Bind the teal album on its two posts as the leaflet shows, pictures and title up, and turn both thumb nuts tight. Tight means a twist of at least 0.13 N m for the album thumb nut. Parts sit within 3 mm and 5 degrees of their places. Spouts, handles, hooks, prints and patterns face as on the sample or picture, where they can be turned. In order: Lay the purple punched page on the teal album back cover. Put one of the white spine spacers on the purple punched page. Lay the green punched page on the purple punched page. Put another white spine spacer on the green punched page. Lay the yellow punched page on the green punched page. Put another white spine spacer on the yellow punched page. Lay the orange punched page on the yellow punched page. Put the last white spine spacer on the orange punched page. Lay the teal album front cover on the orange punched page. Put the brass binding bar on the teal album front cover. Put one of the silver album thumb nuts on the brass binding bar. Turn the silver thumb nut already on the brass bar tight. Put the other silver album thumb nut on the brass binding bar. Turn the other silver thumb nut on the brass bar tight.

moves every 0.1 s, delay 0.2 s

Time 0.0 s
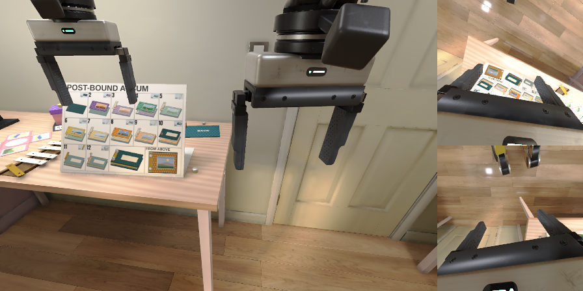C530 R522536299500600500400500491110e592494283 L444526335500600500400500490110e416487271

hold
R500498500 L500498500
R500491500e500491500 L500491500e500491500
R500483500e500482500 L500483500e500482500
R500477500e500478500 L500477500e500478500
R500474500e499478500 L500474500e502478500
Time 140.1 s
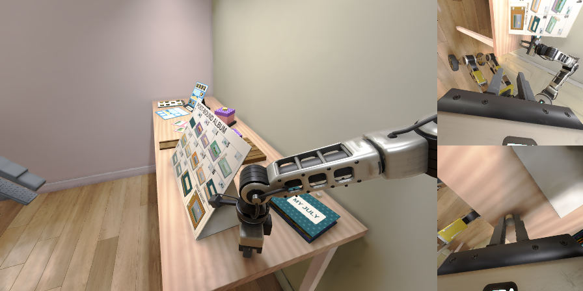C530 R520615318500600501511499599019e583531303 L426555304574568503568426504030e373547238

R542487526499481499500e525493484
R533489535500481499500e511494492
R524491542500481500500
R515495547500481500500
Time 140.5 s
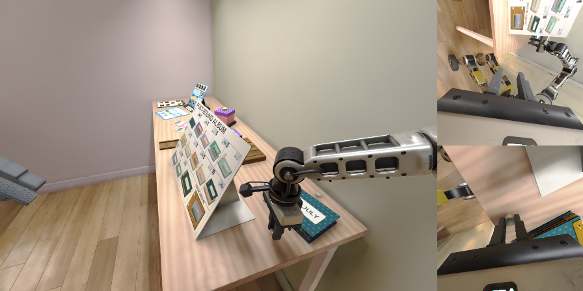C530 R539609327500600500484500599019e597528296 L426555305574568503568426504030e373547238

R508497551501481500500
R505499552501481500500
R504499550501482500500
R503499538501487499500
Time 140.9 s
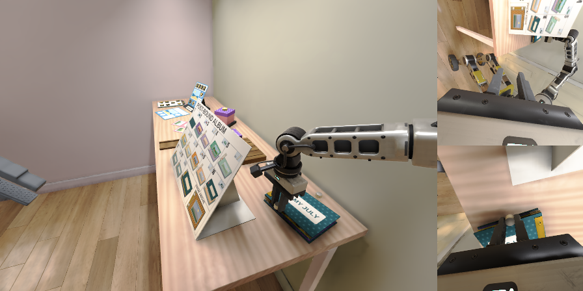C530 R545607348500600500457500590019e594530298 L426555304573568503568426504030e373547238

R501500524501488499500
R500500512500477500500
R500500504500465500500
R500500501500459500500
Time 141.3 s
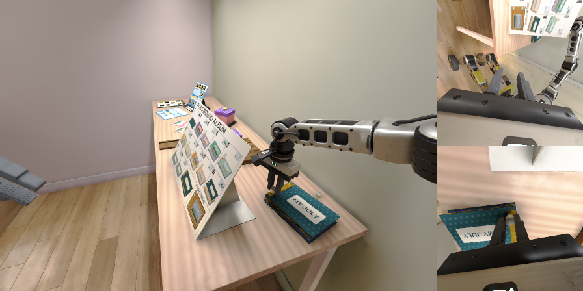C530 R546607362500600500438500578019e584534303 L426555304573568503568426504030e373547238

R500500500500457500500
R500500500500457500500e500500500
R500500499500457500500
R499500500500457500500
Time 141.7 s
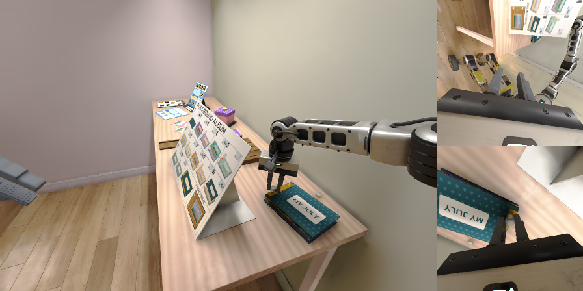C530 R546607363500600500404500528019e583535303 L426555304573568503568426504030e373546238

R500500500500460500500
R500500500500475500500
hold
hold
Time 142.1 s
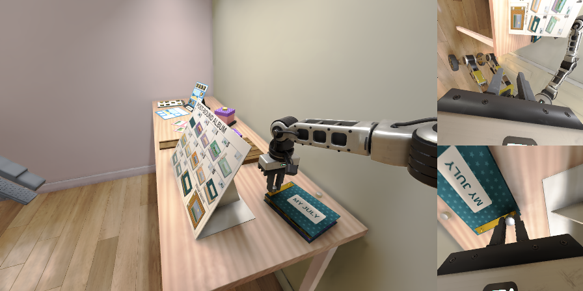C530 R546607363500600500405500469019e584535303 L426554304573568503568426504030e373547238

hold
R500502501500500500500
R500503501
R499504500
R500504500
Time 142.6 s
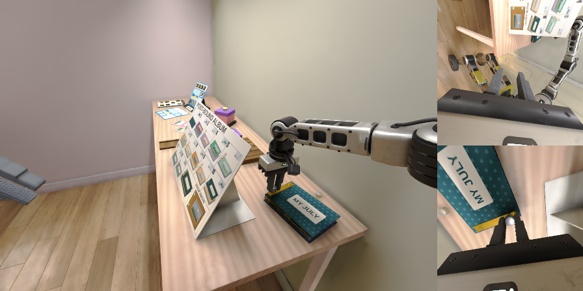C530 R546607363500600500406500467019e583536303 L426554304574568503568426504030e373547238

R500504500
R500503500
R500503500
R500503500
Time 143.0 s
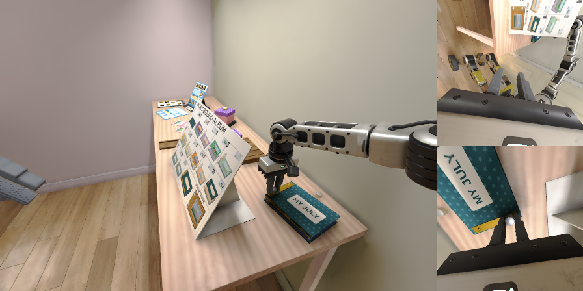C530 R546609363500600500406500467019e583536304 L426554304573568503568426504030e373547238

hold
hold
R500501500500523500500 L512504501500499499500
R500502500500546500500e498497500 L525507503500497499500
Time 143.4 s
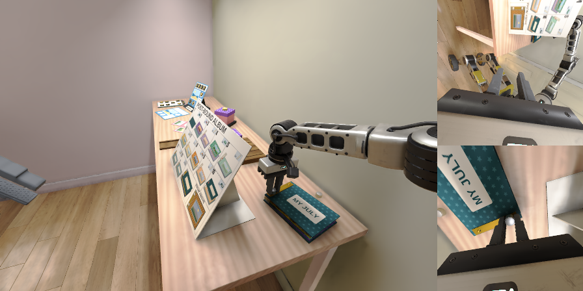C530 R546609363500600500406500466019e583537304 L426554305574568503568426504030e373547238

R500502500500554500500 L538511504501496498500
R500503500500555500500 L546514505501496497500
R500503500500556500500 L550515505501495497500
R500503500500556500500 L550515505501495497500
